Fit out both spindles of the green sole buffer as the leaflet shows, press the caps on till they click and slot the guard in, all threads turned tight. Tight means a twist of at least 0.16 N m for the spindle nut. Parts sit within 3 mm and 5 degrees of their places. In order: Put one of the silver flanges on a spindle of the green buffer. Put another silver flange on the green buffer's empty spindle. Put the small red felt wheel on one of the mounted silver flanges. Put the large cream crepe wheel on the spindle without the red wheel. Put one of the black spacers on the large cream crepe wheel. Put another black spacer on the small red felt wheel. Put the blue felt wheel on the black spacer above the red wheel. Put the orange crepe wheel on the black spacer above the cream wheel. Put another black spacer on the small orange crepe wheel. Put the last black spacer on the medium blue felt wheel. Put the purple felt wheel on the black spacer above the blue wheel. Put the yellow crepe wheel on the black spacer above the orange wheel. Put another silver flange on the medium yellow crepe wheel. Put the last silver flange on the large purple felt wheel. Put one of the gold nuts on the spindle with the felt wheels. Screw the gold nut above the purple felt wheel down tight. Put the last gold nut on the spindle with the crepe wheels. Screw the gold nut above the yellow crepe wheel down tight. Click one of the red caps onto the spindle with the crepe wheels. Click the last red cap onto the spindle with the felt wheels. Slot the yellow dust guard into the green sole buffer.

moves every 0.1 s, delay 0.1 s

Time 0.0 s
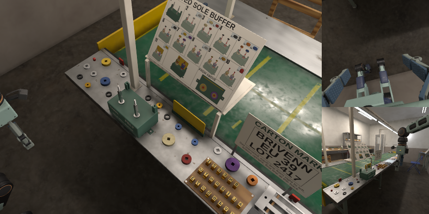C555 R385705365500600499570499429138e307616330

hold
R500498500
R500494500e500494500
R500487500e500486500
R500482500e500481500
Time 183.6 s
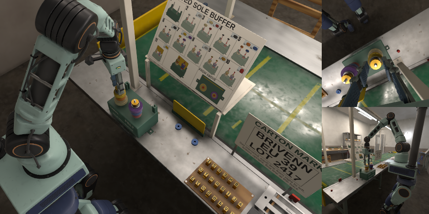C555 R463716426500600500432500573040e464589360

R500500499501468500500
hold
hold
R500500501499501500477
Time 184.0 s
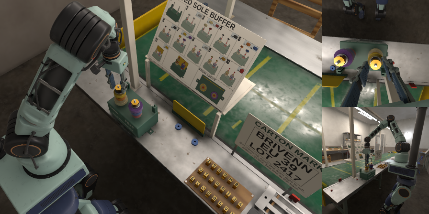C555 R463716426500600500409500542040e467590358

R500500500
R500500500500500500500
hold
hold
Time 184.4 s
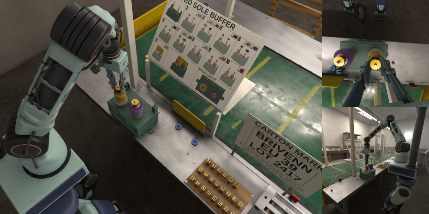C555 R463716426500600500409500542027e467590358

hold
R499500500500504500500
R499500500500523500500
R500500500500544500500
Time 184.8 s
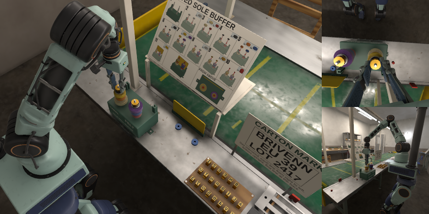C555 R463716426500600500412500548027e465589359

R500500500500554500500
R500500500500556500500
R500500500500555500500
R500500500500555500500
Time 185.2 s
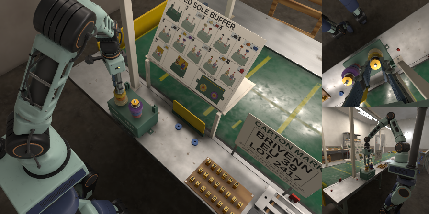C555 R463716426500600500474500597027e456585363

R501500499500555500500
R501500499500556500500
R501500499500555500500
R501500499500555500500
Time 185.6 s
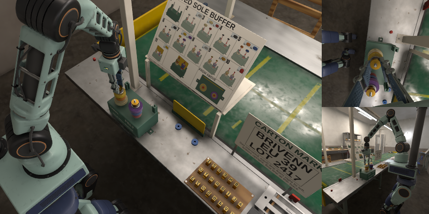C555 R462716426500600500554500584027e449583366

R501500499500555500500
R501500499500555500500
R500499498500555500500
R500499498500555500500
